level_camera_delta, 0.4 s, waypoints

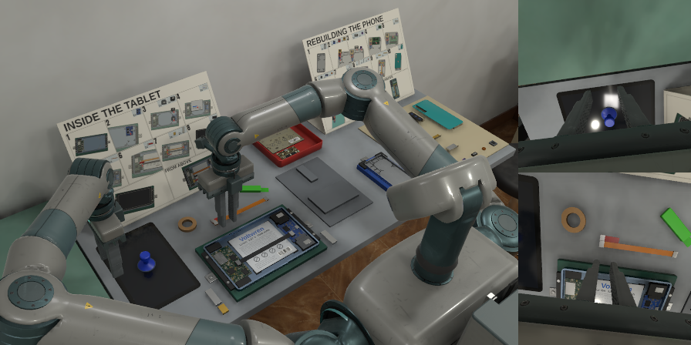R -50 974 919, 1 100 -1, 81 0 59, 21. L -303 953 756, 0 100 -1, -59 0 81, 50. Camera 1022, 2 66 75, 100 -3 0

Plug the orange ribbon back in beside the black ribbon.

R469531524501500501500 L500500500500500500500
